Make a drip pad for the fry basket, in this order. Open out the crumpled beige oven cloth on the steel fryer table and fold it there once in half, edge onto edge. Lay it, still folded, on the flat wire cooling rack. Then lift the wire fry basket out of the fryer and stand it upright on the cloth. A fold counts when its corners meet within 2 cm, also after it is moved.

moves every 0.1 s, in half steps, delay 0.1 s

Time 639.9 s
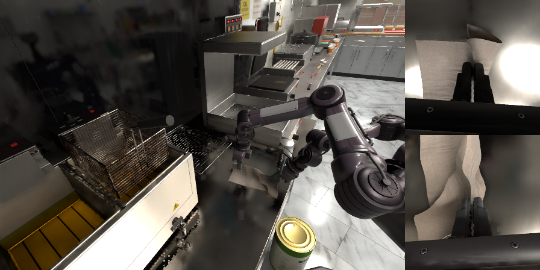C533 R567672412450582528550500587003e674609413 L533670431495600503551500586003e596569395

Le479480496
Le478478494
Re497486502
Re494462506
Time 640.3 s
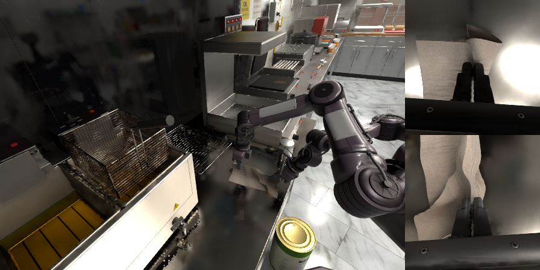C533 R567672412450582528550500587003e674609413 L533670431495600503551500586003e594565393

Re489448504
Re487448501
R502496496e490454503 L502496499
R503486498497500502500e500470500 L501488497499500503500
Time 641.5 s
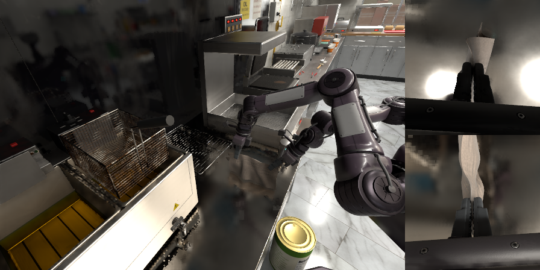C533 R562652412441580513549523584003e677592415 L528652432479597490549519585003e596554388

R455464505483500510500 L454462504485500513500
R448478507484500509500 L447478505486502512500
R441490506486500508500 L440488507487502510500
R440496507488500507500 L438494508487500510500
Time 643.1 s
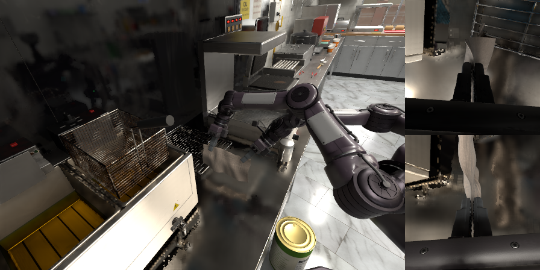C533 R533645416430571493544550575003e656593406 L498644437462587469544546577003e576565393

L503498498498500501500
hold
hold
hold
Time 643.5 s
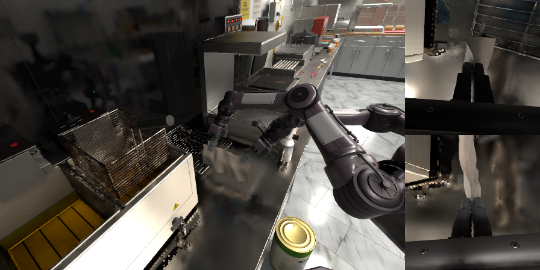C533 R533645416430571493544550575003e656593406 L498644437462587469544547576003e576566393

hold
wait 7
R512500493 L512498493502500499500
R524502489502500499500 L524500489
R540504486503500498500 L541504483502498496500
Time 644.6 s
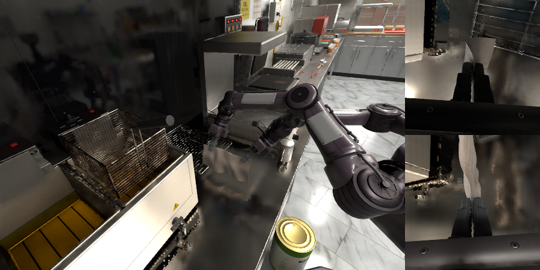C533 R534646416430571493544550575003e657593407 L499644436462587469544547577003e577565393

R550510483505500497500 L553510481503498494500
R553520488509500495500 L555520487507498492500
R551530496512498493500 L553530495508498491500
R544540509516498491500 L545540506512498489500
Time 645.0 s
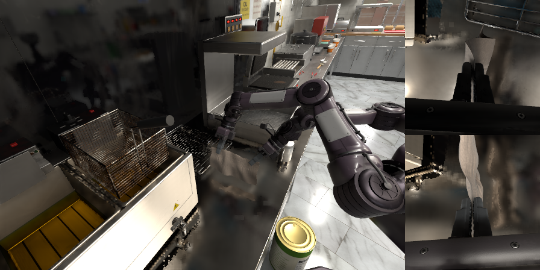C533 R543648413432573497545545577003e666595411 L509647434466590471545542579003e584562392

R538546517519500489500 L538548517514498485500
R531546526523500487500 L531550526520498482500
R526542529526500485500 L526548529524500482500e472514507
R519538521524500486500 L518544520524500482500e475520510
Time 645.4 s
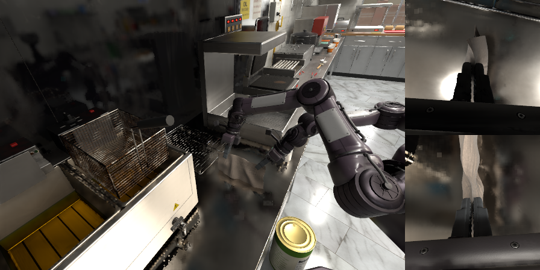C533 R551658417438578507547530583003e669595413 L517657437477595481548528583003e583562392

R511536512521500488500 L511538512522500483500e477524509
R505532501516500491500 L505536501519500485500e479526508
R501524495512500493500 L501530495516500488500e483524507
R500518493509500495500 L500522493511500491500e486518504
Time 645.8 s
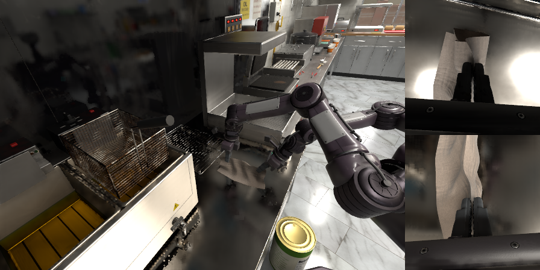C533 R554666421445581519549513586003e665594411 L519667441489599497550508586003e580566394

R501510495507502496500 L500512493509500495500
R502504496
hold
L502498499
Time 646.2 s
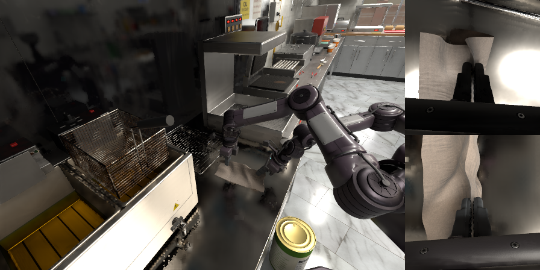C533 R553669420448582524550507586003e662594410 L519670440494600504550500586003e579568394

hold
hold
L503500498500500500510
L503502498
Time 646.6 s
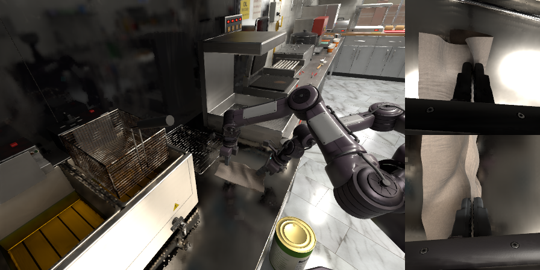C533 R553670420448582524550507586003e662594410 L519670440494600504550500586003e579568394

L503502498
L502502496
hold
L502500499e496514505
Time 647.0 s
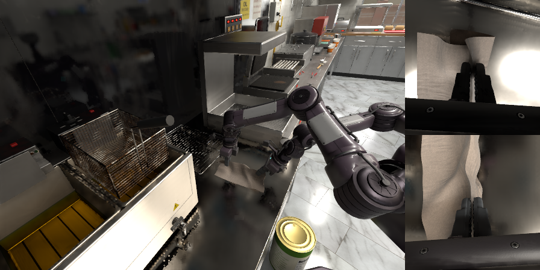C533 R553670420448582524550507586003e662594410 L519671440494600503550500586012e579568395

Le497518506
hold
hold
hold
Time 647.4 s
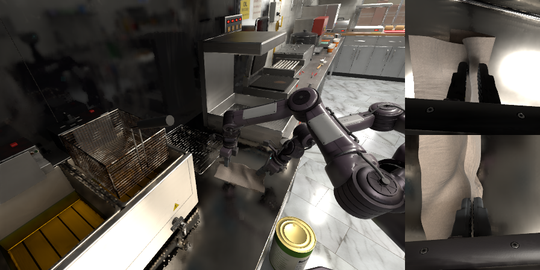C533 R553670420448582524550507586003e662594410 L519672440494600503550500586013e579570395

hold
hold
L503496498
hold
hold
hold
L502498496500500500487
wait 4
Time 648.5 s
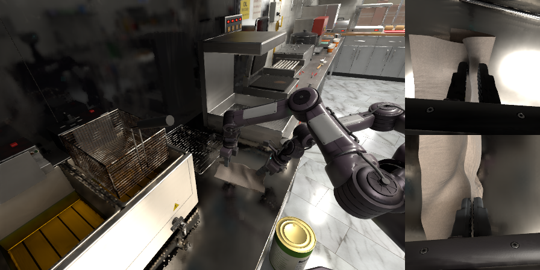C533 R553669420448582524550507586003e662594410 L519672440494600503550500586008e579570395

hold
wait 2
R501490497498500501500 L502488496498500501500
R501480495495500503500 L501476495496500505500
R502468492491500505500 L500460493492500509500
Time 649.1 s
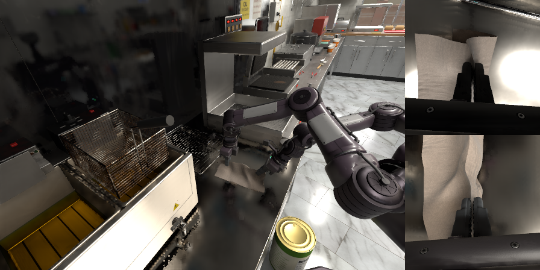C533 R553668420447582523550508586003e662594410 L519670440493600503550501586003e579569395

R501456490488500507500 L498448489488500511500
R495448487486500508500 L493438488485500513500
R488444484483498510500 L487436485484500516500
R481442483479500512500 L478434482480502518500
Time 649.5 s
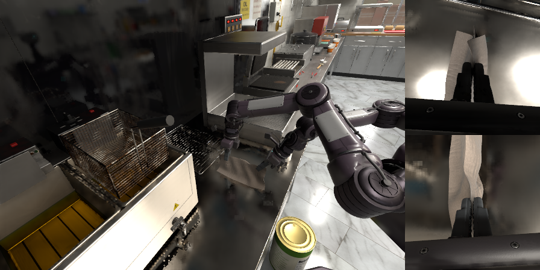C533 R552659417443581515549519585003e665592411 L517659438484598493550514586003e584566394

R473444485478500515500 L472436484479502519500
R462452487478500515500 L463446489479502519500
R455464494479500512500 L455460494479500519500
R449478499481500511500 L447476500481500515500
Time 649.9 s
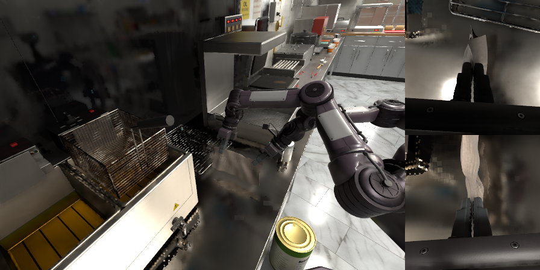C533 R543647415434575501546540579003e664592410 L509645435469592477547536581003e584565394

R447488505483500510500 L446486503485502513500
R459494505488500507500 L458492503489502509500
R476494502494500506500 L476494502494500506500
R493494500498500504500 L493494500498500504500
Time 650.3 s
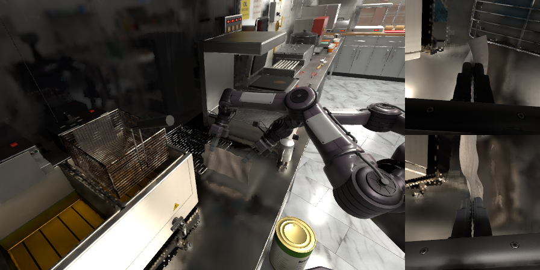C533 R534646416431572494544549575003e657593407 L499644437463588469545546577003e576568394

hold
hold
L502500496
hold
